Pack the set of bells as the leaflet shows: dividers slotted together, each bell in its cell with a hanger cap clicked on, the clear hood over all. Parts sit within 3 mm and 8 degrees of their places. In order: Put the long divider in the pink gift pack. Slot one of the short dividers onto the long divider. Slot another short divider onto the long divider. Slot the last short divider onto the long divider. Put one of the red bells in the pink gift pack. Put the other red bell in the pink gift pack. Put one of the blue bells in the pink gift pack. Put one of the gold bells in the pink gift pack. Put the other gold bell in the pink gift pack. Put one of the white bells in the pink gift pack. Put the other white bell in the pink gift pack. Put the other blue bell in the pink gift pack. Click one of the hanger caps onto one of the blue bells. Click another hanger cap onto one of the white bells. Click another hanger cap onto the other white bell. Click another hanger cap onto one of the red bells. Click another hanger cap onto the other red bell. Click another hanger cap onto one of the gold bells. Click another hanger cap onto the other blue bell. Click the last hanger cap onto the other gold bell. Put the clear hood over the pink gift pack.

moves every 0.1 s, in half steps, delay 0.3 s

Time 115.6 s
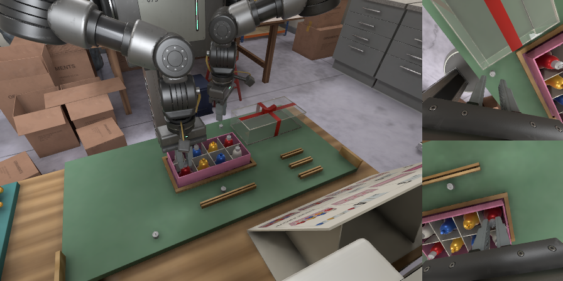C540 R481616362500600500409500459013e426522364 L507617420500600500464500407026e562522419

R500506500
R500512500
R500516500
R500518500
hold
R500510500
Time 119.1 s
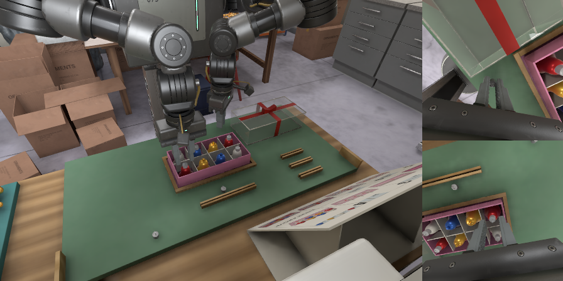C540 R481608360500600499409500459026e424517364 L506621414500600500464500407013e561526418

R466528391e503518496 L481466406e459470491
R465524393 L482468419
R468520399 L486482438
R472524408 L491498453
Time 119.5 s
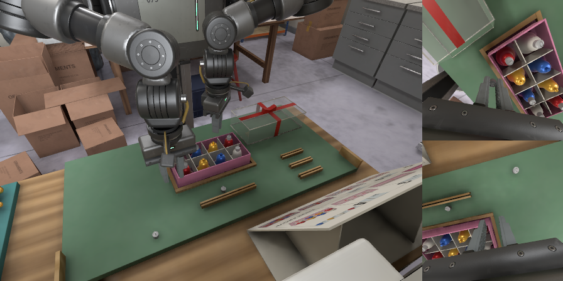C540 R474611340500600501409500459026e422519363 L502614395500600501464500407013e554520417

R477528426 L495506474
R485528446
R492518472 L500500500
hold
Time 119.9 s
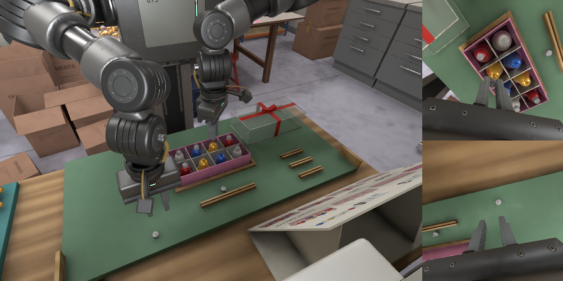C540 R468615322500600500409500459026e426525363 L500612386500600500464500407013e549520415

hold
hold
hold
L500508500
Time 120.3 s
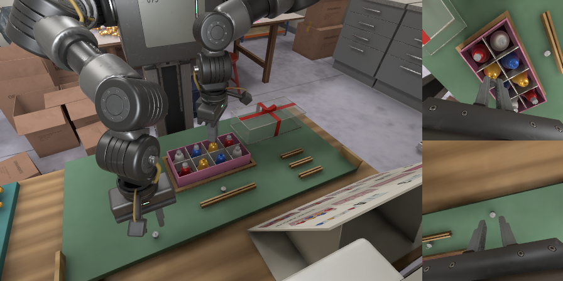C540 R467617319500600500409500459026e428527363 L500612386500600500464500407013e549520415

L500516500
L500522502
L500520502
L500514502
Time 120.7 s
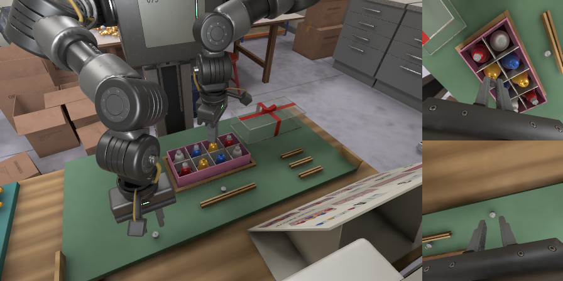C540 R467617319500600500409500459026e428527363 L500613386500600500464500407013e549521415

hold
L500510500
hold
hold
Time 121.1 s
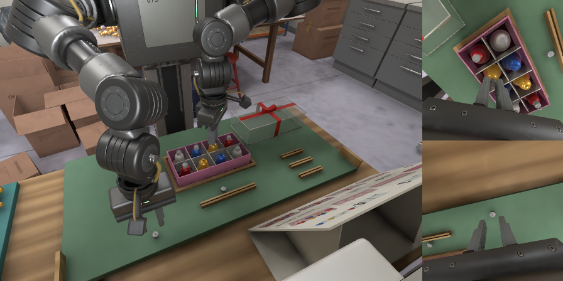C540 R467617319500600500409500459026e428527363 L500615386500600499464499407013e549522414

L500500500
L500492500
L500490500
L500494502
L499506504
L500516502
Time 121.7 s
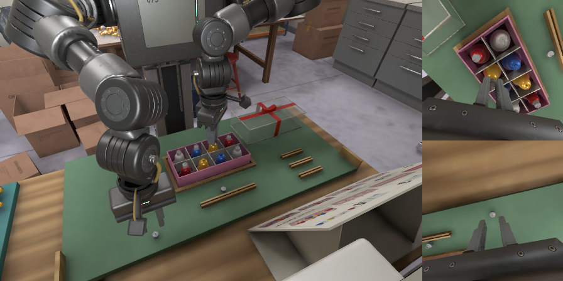C540 R467617318500600500409500459026e428527363 L500614386500600500464500407013e549521415

L500516500
hold
hold
hold
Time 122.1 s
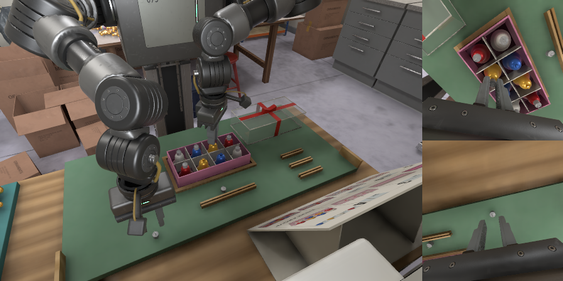C540 R467617319500600500409500459026e428527363 L500615386500600500464500407013e549522414

L500500500
L500490500
L502490498
L502494498
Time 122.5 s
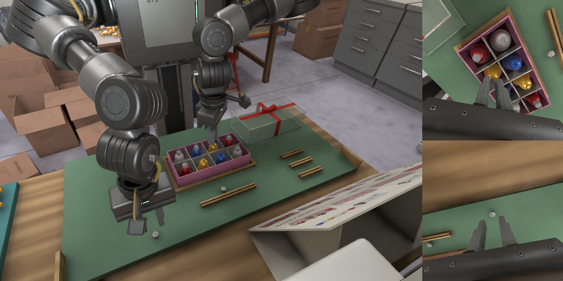C540 R467617319500600500409500459026e428527363 L500615386500600500464500407013e549522414

L502508500
L500518500
L500516500
hold
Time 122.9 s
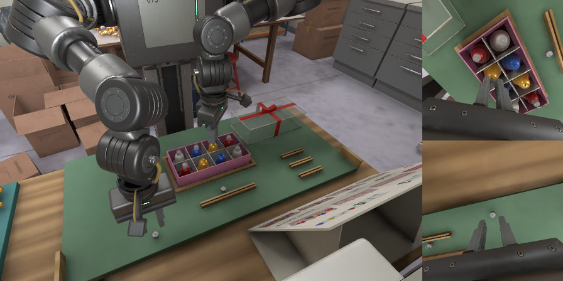C540 R467617319500600500409500459026e428527363 L500614386500600500464500407013e549522415

hold
hold
L500506500
L500512500
